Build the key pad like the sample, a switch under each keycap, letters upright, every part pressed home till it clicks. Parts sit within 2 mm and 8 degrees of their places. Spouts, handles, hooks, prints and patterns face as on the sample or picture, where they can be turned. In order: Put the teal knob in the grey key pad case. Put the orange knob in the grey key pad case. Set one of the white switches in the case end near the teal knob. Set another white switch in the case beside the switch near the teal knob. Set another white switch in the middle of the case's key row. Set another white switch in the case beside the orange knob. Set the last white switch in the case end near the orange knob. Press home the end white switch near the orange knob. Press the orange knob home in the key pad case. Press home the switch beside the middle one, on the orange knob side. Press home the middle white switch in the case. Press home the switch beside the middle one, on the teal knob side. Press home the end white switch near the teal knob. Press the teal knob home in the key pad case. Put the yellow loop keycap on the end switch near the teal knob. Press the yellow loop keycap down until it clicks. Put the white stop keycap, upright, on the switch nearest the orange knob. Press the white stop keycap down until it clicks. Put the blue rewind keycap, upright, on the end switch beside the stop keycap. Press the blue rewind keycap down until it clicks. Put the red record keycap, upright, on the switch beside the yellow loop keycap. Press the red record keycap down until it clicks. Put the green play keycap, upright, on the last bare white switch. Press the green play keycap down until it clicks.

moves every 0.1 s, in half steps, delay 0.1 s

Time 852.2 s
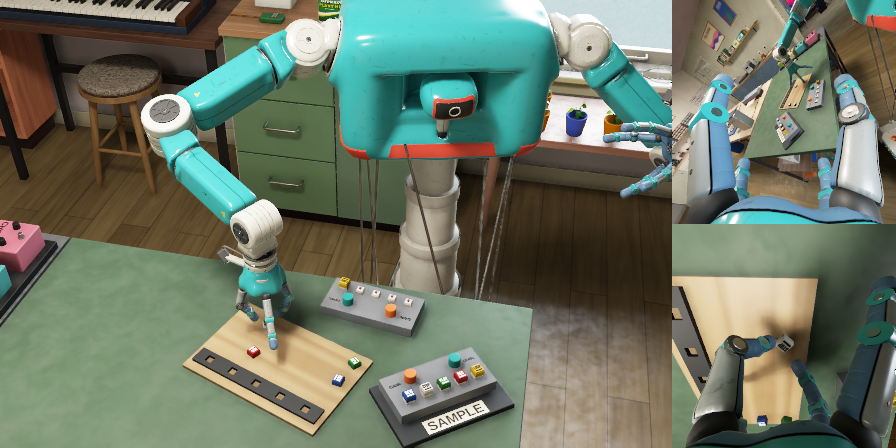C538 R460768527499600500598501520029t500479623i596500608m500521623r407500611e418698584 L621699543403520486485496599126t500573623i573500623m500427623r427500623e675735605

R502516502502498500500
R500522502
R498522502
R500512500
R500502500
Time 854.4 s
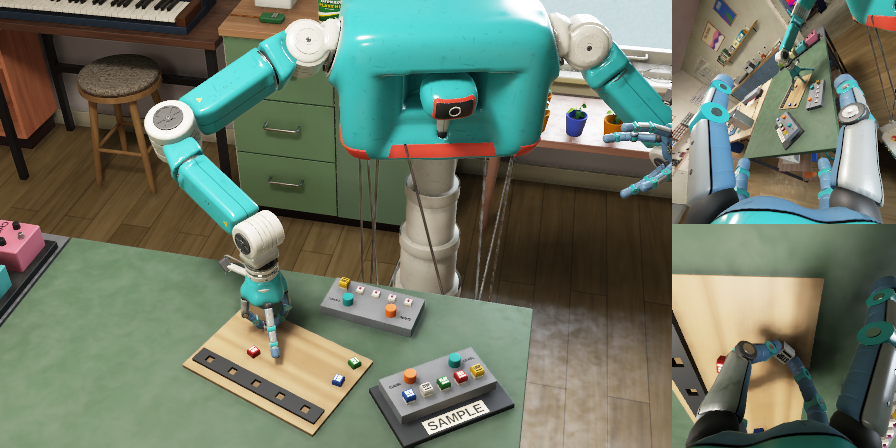C538 R461774527499600501598500521015t500487624i596500608m500515624r407500611e419701583 L621699543403520486485496599126t500573623i573500623m500427623r427500623e675735605

Rt500510494i495500504m500485491r503500503
R500496502t500510495i495500504m500486493r505500504
R500484502i495500504m500487493r505500504
R504466501500502500500i495500504r505500504
R517446503500506500500i494500504r506500504
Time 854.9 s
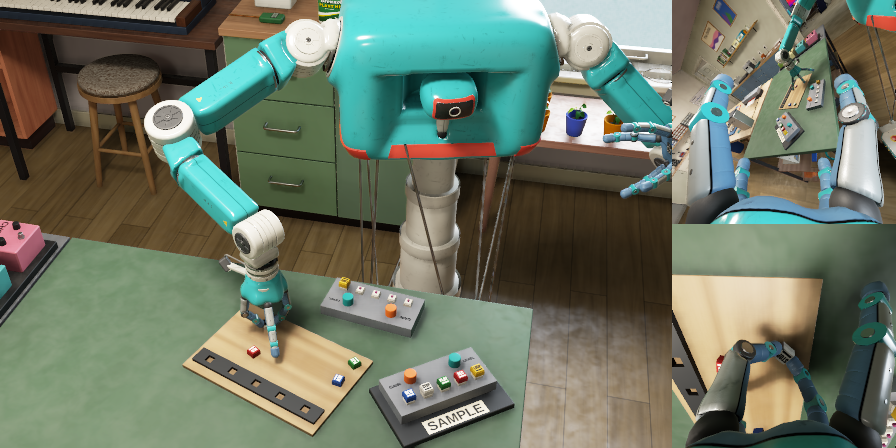C538 R461773527499600501598500520012t500487622i591500613m500513622r410500614e419701583 L621699543403520486485496599126t500573623i573500623m500427623r427500623e675735605

R534434507500510500500
R563450512500518500500i494500504
R588474516500524500500i494500503r503500502e527504465
R601490520500528500500i494500503r504500502
R601496520500530500500i494500503
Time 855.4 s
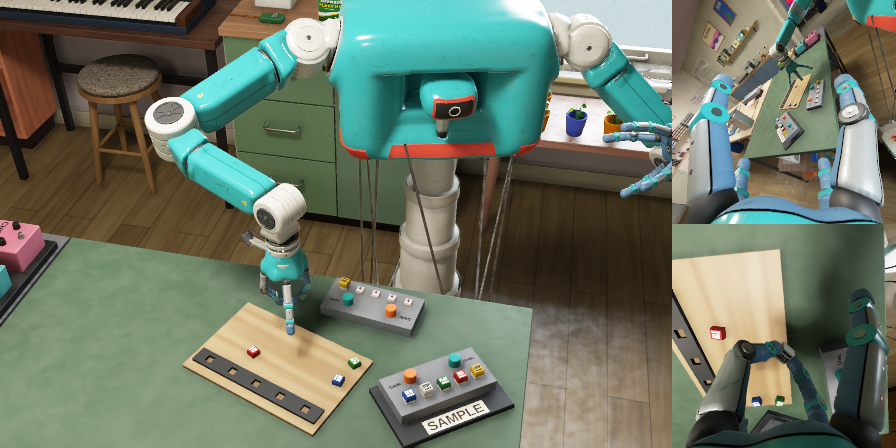C538 R476761530499600501600501505012t500488622i582500619m500513622r417500619e424699576 L621699543403520486485496599126t500573623i573500623m500427623r427500623e675735605

R601498520500530500500
R602498520500530500500i496500502r502500501
R602498520500530498500r503500501
R601498520500530498500
R596498519500528500500
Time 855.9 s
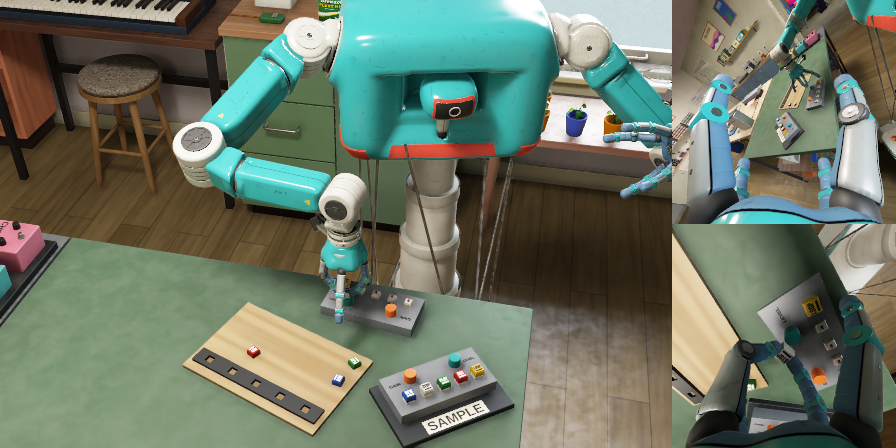C538 R501761534500600500598500480012t500488622i576500621m500513622r421500621e436705567 L621699543403520486485496599126t500573623i573500623m500427623r427500623e675735605

R588498516500526500500r502500501
R565508512500520500500
R537516506500512500500
R515518504
R503516504
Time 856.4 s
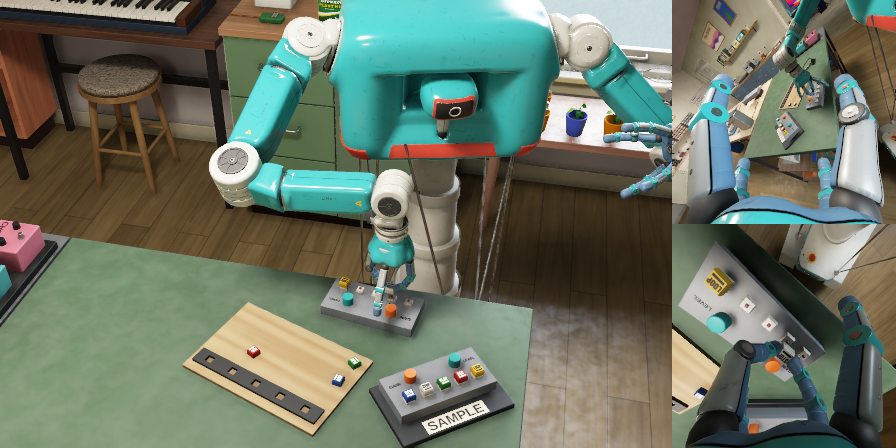C538 R520763538499600501592501461012t500488622i576500621m500513622r425500622e451711561 L621699543403520486485496599126t500573623i573500623m500427623r427500623e675735605

R500510502
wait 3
R498498502
hold
R499500504
R498502502
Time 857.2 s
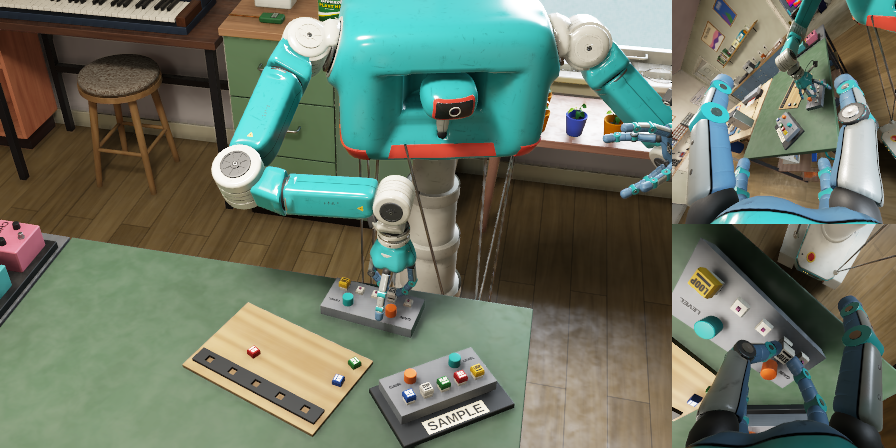C538 R521766538500600501592500461012t500488622i576500621m500513622r425500622e452713561 L621699543403520486485496599126t500573623i573500623m500427623r427500623e675735605

R500504502
R500504502
R500504502
hold
hold
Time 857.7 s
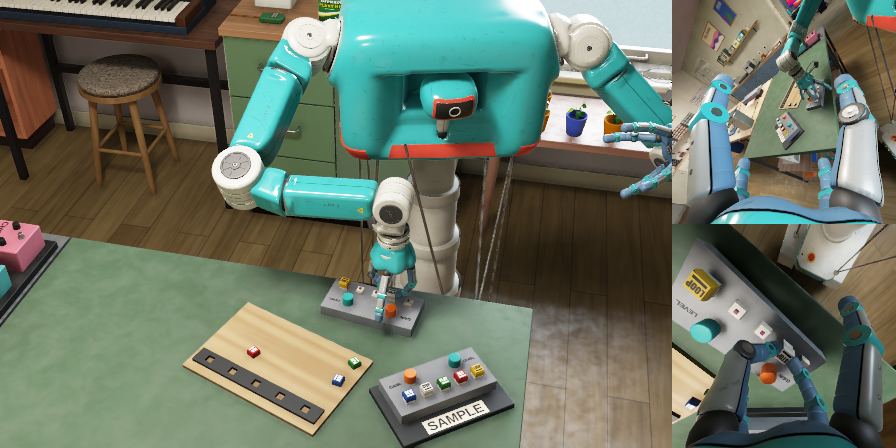C538 R521767539500600501592500461012t500488622i576500621m500513622r425500622e452713561 L621699543403520486485496599126t500573623i573500623m500427623r427500623e675735605

R500500500t500507496m500490495
Rt500502499m500496499
Rt500499500m500501500
R500496502t500498500m500502500
R500488502t500497500m500503500
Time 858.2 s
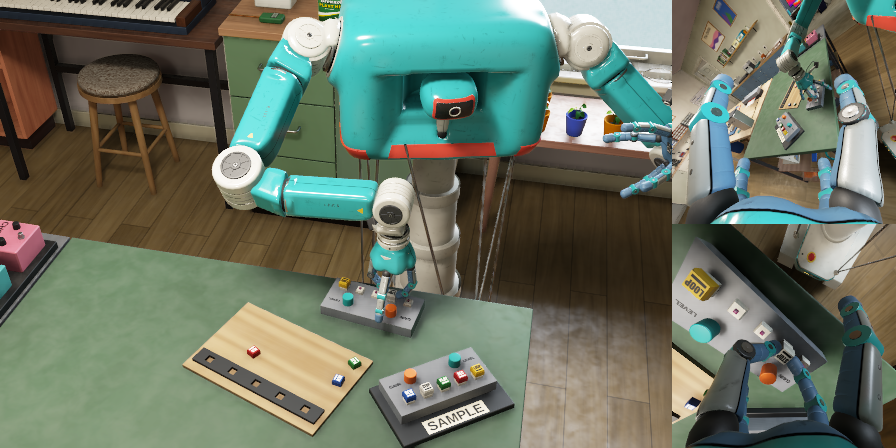C538 R521767538500600501592500461014t500486623i576500621m500514623r425500622e452713561 L621699543403520486485496599126t500573623i573500623m500427623r427500623e675735605

R500480500
R500478500t500498500i503500499m500502500r497500499
R500482502t500498500i510500495m500502500r489500494
R500488502i512500493r485500491
Ri511500493r486500491
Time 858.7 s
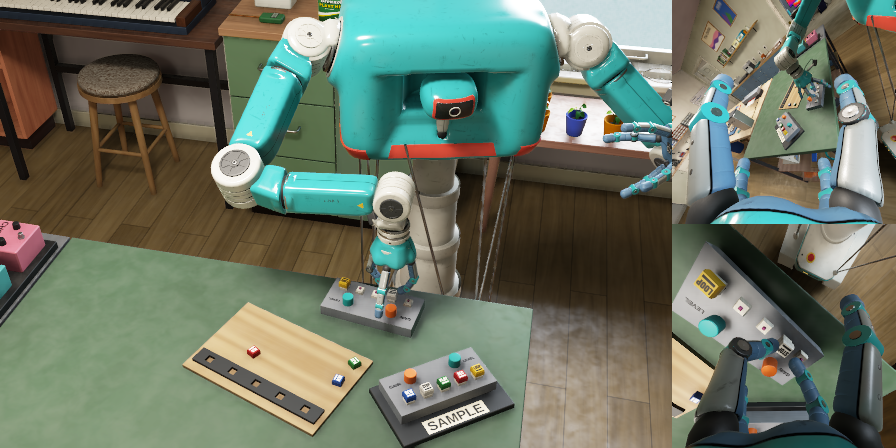C538 R521764539500600501592501461021t500483623i579500620m500517623r421500621e452712561 L621699543403520486485496599126t500573623i573500623m500427623r427500623e675735605

Ri511500492m500501500r489500492
Rr493500494
Rt500503500i507500495m500496500r495500496
Rt500504500
Rm500495500
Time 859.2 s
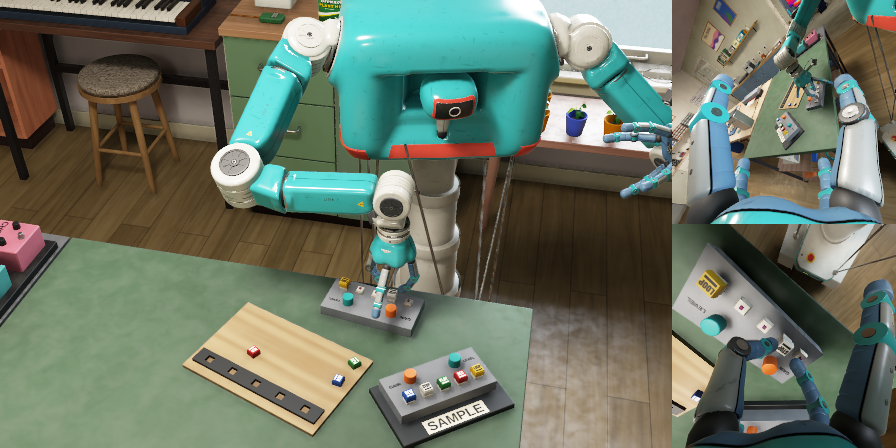C538 R521763538500600501592500461020t500484623i595500609m500517623r404500609e452712561 L621699543403520486485496599126t500573623i573500623m500427623r427500623e675735605

Rt500504500m500495500
Rt500504500m500495500
Rt500504500m500495500
Rt500504501m500495500
Rt500504501m500495500
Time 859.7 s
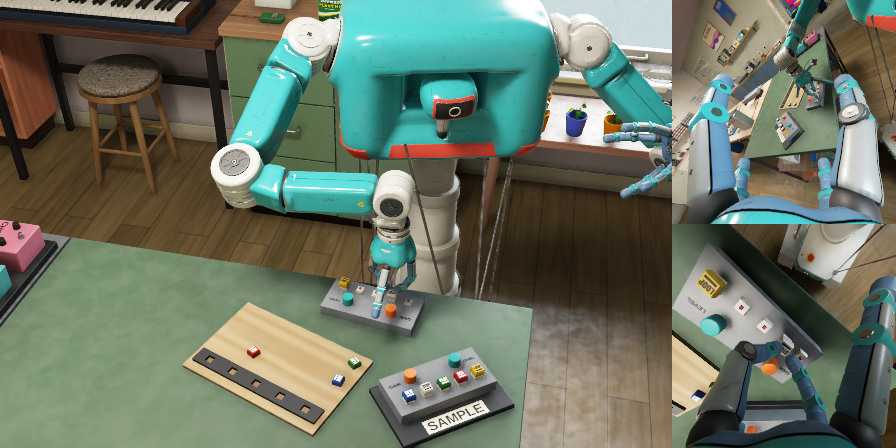C538 R521763538500600501592500461007t500490623i596500608m500510623r403500608e452712561 L621699543403520486485496599126t500573623i573500623m500427623r427500623e675735605

Rt500505500m500494500
Rt500506500m500495500
Rt500505497m500492496
R500500500498502500500t500516489i498500502m500477483r503500502
R500504500t500521485i494500505m500471476r506500505
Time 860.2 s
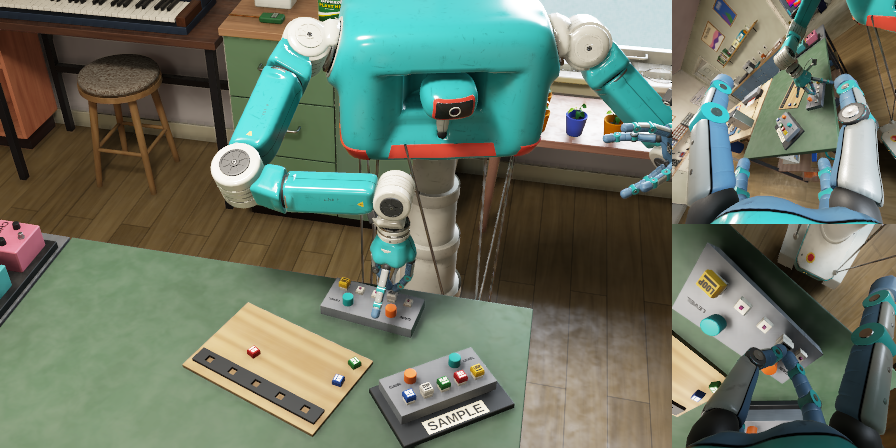C538 R521763539500600501592500461000t500495624i596500608m500505624r403500608e452712561 L621699543403520486485496599126t500573623i573500623m500427623r427500623e675735605

R500510502t500514492m500481487
R498516502t500505497i494500504m500491495r505500504
R498516502t500502499i495500504m500495498r505500504
R498520502t500514490i494500504m500479484r505500504
R499522504t500526478i494500504m500465465r505500503
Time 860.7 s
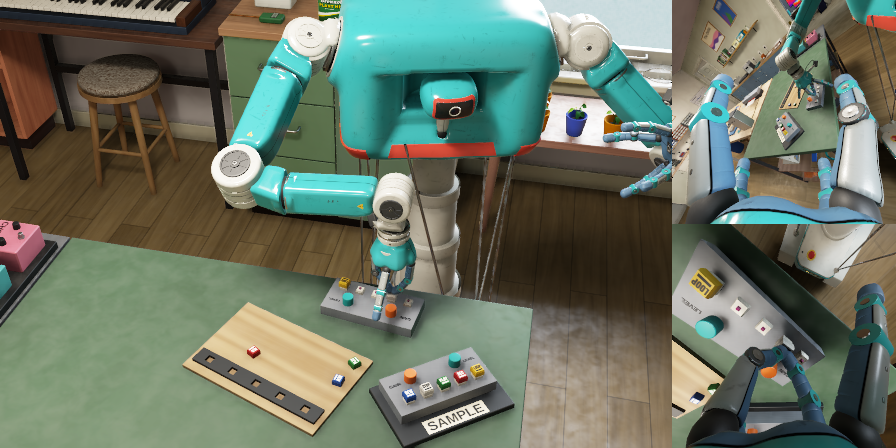C538 R521765538500600499592500460000t500496623i589500615m500504623r411500615e452712561 L621699543403520486485497599126t500573623i573500623m500427623r427500623e675735605

R497526505502500500500t500531470i496500502m500460452r503500502
Rt500531471i496500503m500461453r502500501
Rt500531472i495500503m500460454r504500502
hold
Ri499500500r505500503
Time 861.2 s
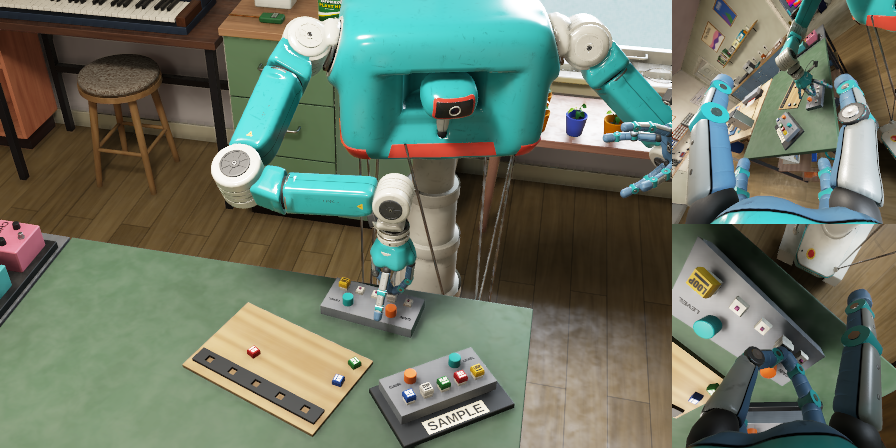C538 R521765538501600499592499460000t500497621i583500619m500503622r416500618e451713561 L621699544403520486485497599126t500573623i573500623m500427623r427500623e675735605

R497522505t500530473i501500499m500461455r504500502
R498506502t500521482i505500497m500470470r498500499
R500490500t500500496i511500493m500494492r489500493
R500478500t500484501i513500491m500515501
R500472500t500483502m500518502r489500492
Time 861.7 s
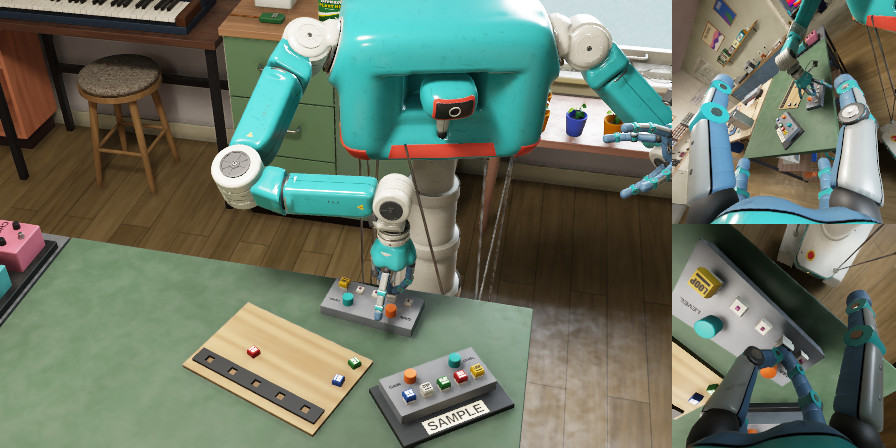C538 R521764538500600500592500460000t500494621i587500616m500503620r414500617e452712561 L621699543403520486485496599126t500573623i573500623m500427623r427500623e675736605

R495478493i507500494r491500493
R487488480r494500495
R470494452
R456496428500502500500
R448496415
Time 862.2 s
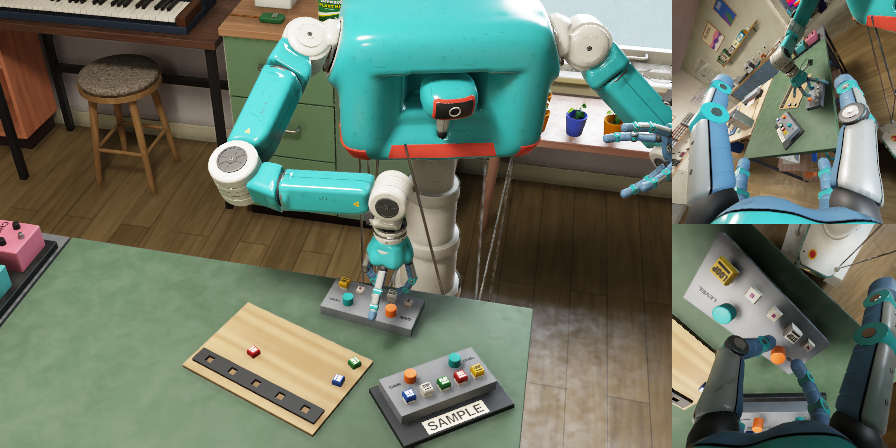C538 R516761531500600500592500460029t500479623i596500609m500521623r404500609e450708560 L621699543403520486485496599126t500573623i573500623m500427623r427500623e675735605

R445496412498502500500
R445496410498502500500
R445496408
R447498409500502500500
R448502413
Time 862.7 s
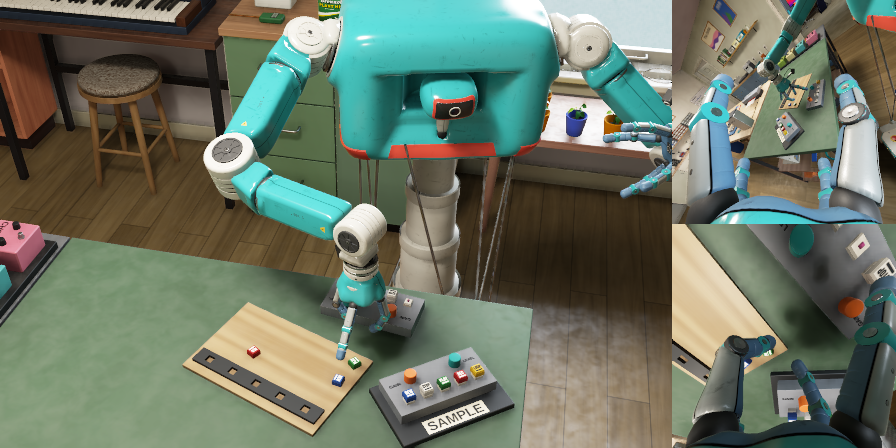C538 R503761509500600500591500459029t500479623i596500608m500521623r404500609e450704558 L621699543403520486485496599126t500573623i573500623m500427623r427500623e675735605

R456518428498502500500
R467532447
R481534473
R494524491
hold
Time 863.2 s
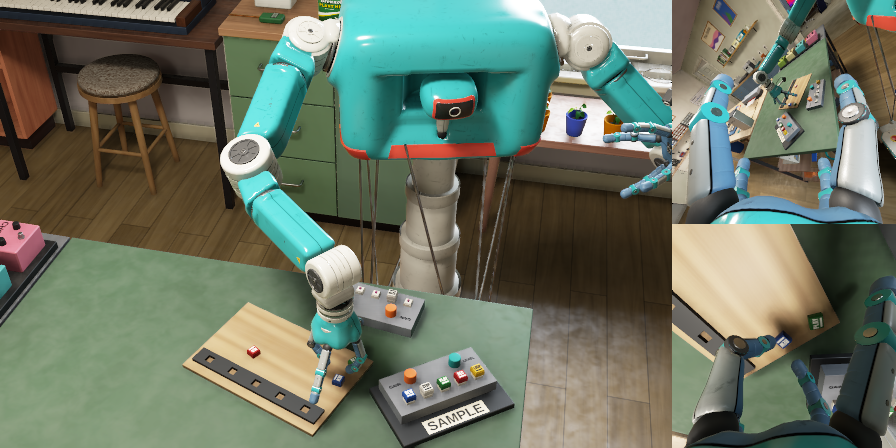C538 R493767492500600500591500458029t500479623i596500608m500521623r404500609e459704555 L621699543403520486485496599126t500573623i573500623m500427623r427500623e675735605

R500502502
hold
hold
R500496502500502500500
R500498502
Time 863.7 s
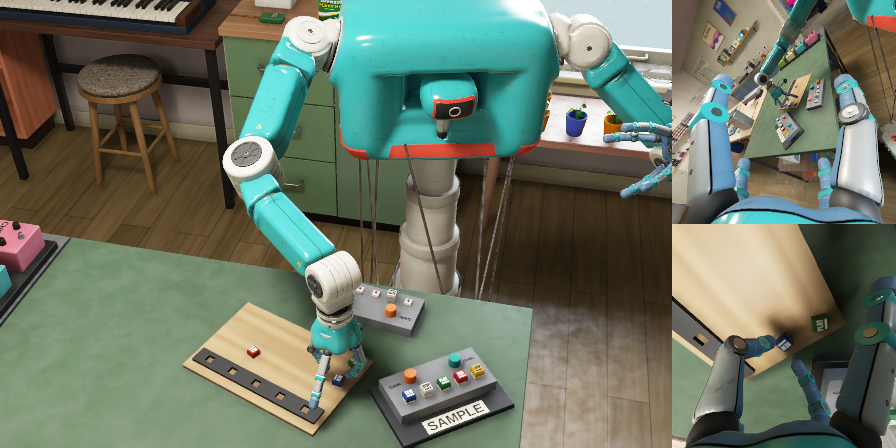C538 R493768492500600500591500458029t500479623i596500608m500521623r404500609e459705555 L621699543403520486485496599126t500573623i573500623m500427623r427500623e675735605

R500508502502500500500
R500518502
R500524502
R500522502
R500514502
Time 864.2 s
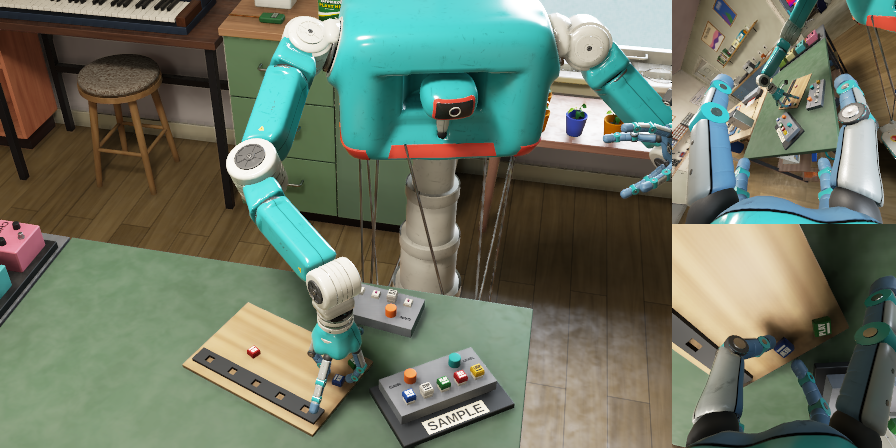C538 R493772492500600501590500457029t500479623i596500608m500521623r404500609e460706555 L621699543403520486485496599126t500573623i573500623m500427623r427500623e675735605

R500502500
hold
hold
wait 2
Rt500505500m500495500
hold
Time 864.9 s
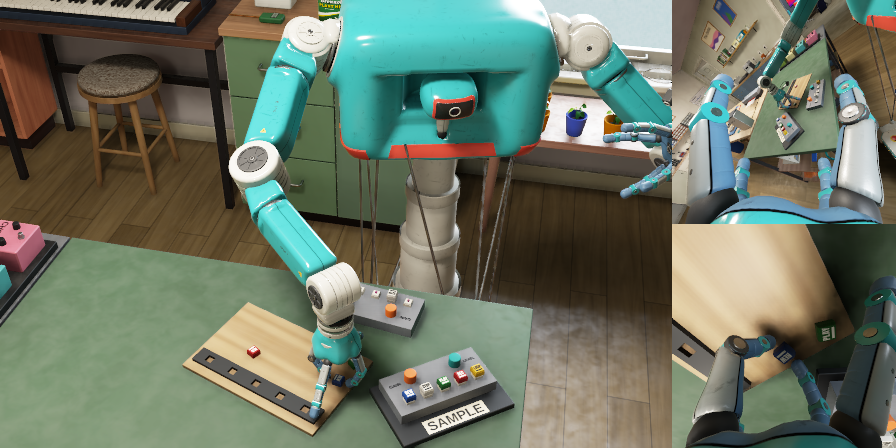C538 R493774492500600501590500457029t500479623i596500608m500521623r404500609e461707555 L621699543403520486485496599126t500573623i573500623m500427623r427500623e675735605

Rt500506500m500495500
Rt500506500m500494500
Rt500505500m500494500
Rt500506500m500494500
Rt500503498m500495497
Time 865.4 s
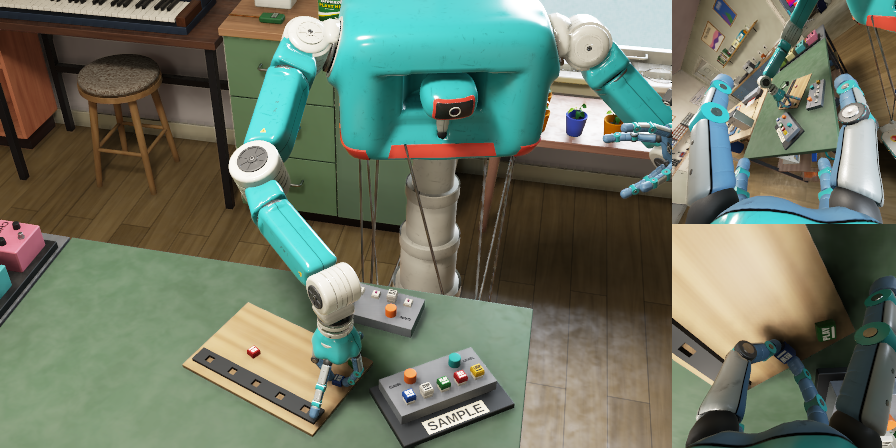C538 R493774492500600501590500457015t500486624i596500608m500515624r404500609e461707555 L621699543403520486485496599126t500573623i573500623m500427623r427500623e675735605

Rt500507495i496500503m500489493r503500502
Rt500510493i495500504m500484490r505500504
Ri495500504r505500504
R500488502t500510495i495500504m500486493r505500504
R500472502i495500504r505500504
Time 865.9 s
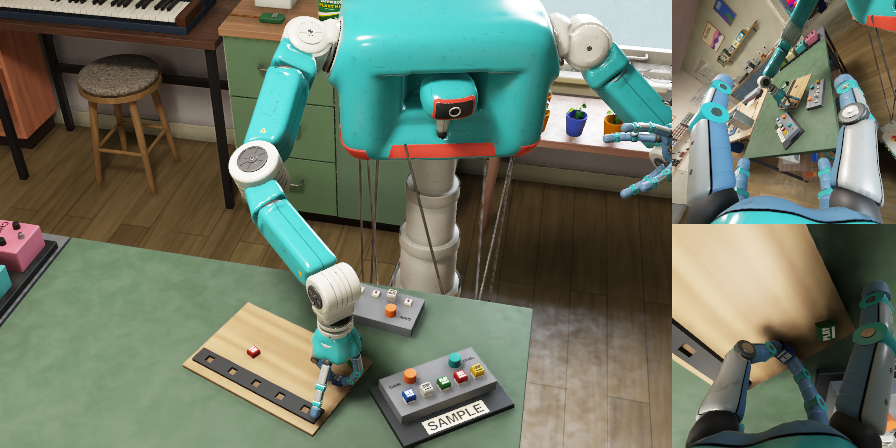C538 R493774492500600501590500457012t500487623i592500612m500513623r408500612e461707555 L621699543403520486485496599126t500573623i573500623m500427623r427500623e675735605

R508452511500510500500i494500504r506500504
R521434527500526500500i494500504m500486492r506500504e470474501
R536440549500546502500i494500504r506500504
R554464570500568500500i494500503r506500503
R564488583502582500500i494500503r506500503
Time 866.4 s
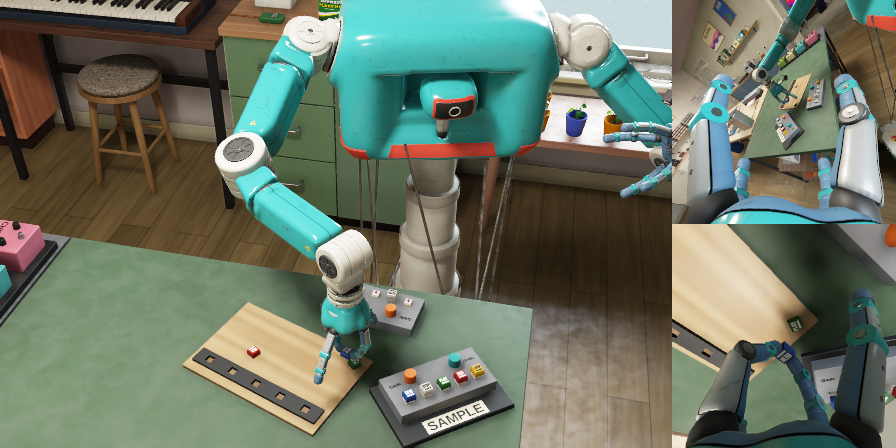C538 R499761499499600500577501436012t500487623i583500618m500513623r417500618e455703556 L621699543403520486485496599126t500573623i573500623m500427623r427500623e675735605

R569496588502588500500i494500503r505500503
R571498588500588500500i495500502r505500502
R571498588500590500500
R569498586502590500500
R568498584502588500500
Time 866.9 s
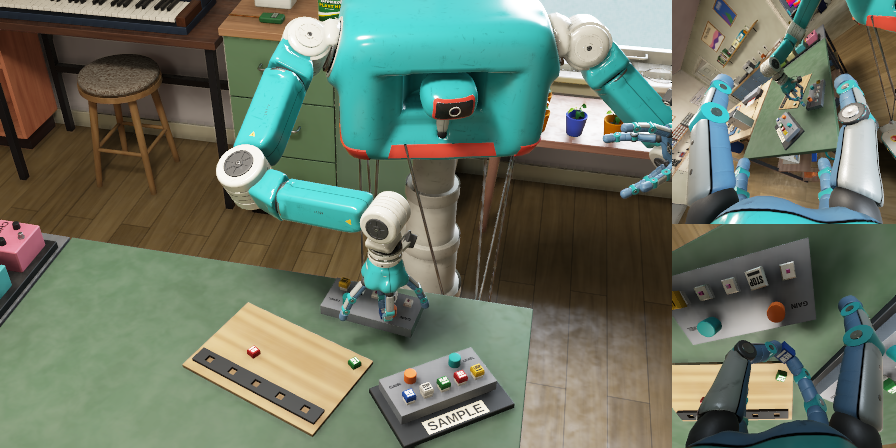C538 R517761522500600500508500400012t500487623i576500621m500513623r425500622e455711559 L621699543403520486485496599126t500573623i573500623m500427623r427500623e675735605

R556502570500572500500
R538510549500550500500e521520505
R521518527502528500500e508502499
R508520511e500496498
R500516502500502500500e498496498
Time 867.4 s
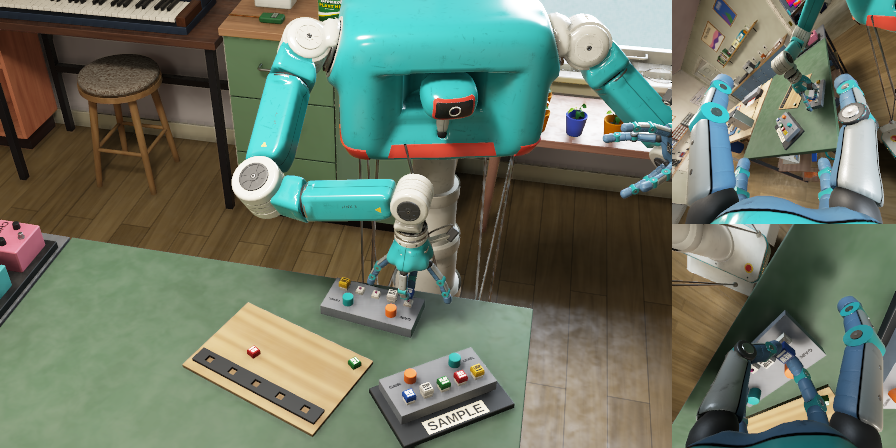C538 R528764535500600501461500408012t500487623i575500621m500513623r425500622e461719561 L621699543403520486485496599126t500573623i573500623m500427623r427500623e675735605

hold
hold
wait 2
R498500500
R498502500
R498504502
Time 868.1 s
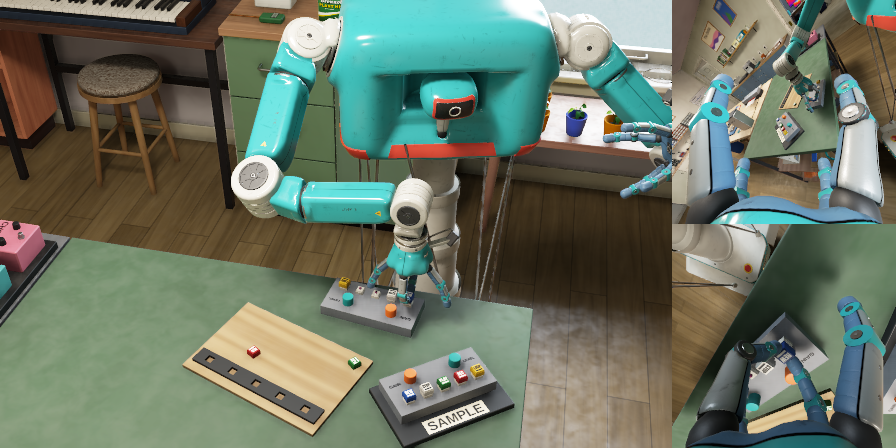C538 R528766535500600500461500408012t500487623i575500621m500513623r425500622e461718561 L621699543403520486485496599126t500573623i573500623m500427623r427500623e675735605

R500504502
R500504502
R500504500
hold
hold
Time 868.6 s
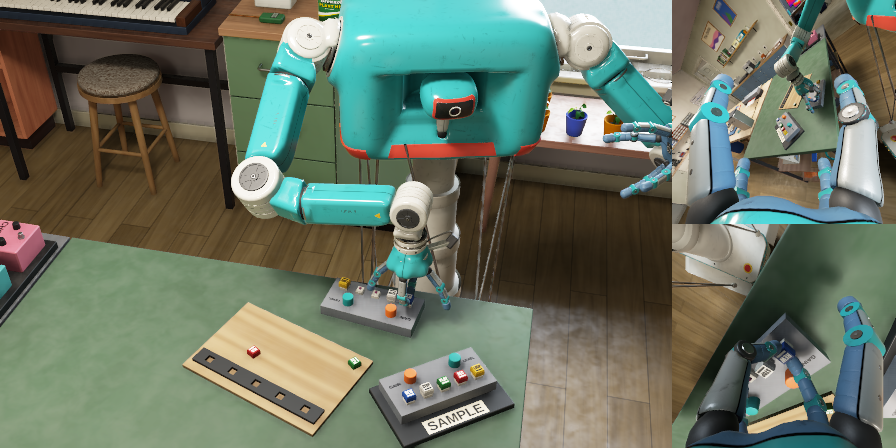C538 R528767535500600500461500408012t500487623i575500621m500513622r425500622e461719561 L621699543403520486485496599126t500573623i573500623m500427623r427500623e675735605

Rt500508496m500490495
R500502502t500503499m500496499
R500500502t500499500m500501500
R500496500t500498500m500502500
R500488500t500497500m500503500
R500480500
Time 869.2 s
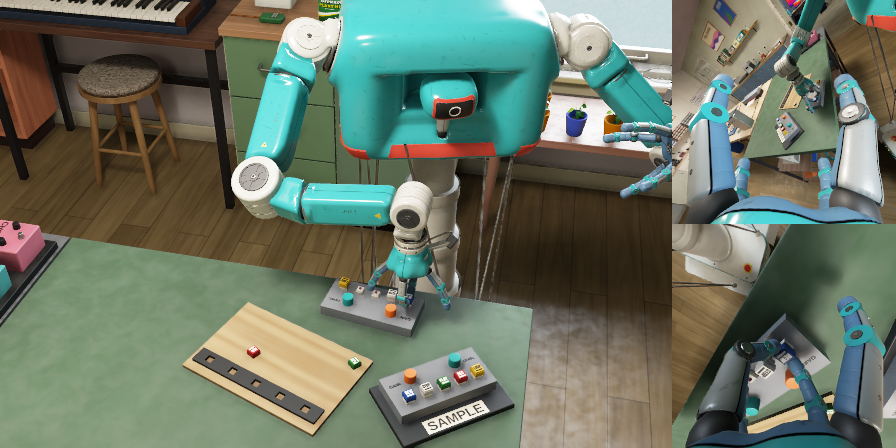C538 R528767535500600500461500408016t500486623i575500621m500515623r425500622e461719561 L621699543403520486485496599126t500573623i573500623m500427623r427500623e675735605

R500478502t500498500i504500498m500501500r496500498
R498482502t500498500i510500495m500501500r488500494
R498488502i515500492r487500493
Ri512500493m500501500r485500491
Ri511500492
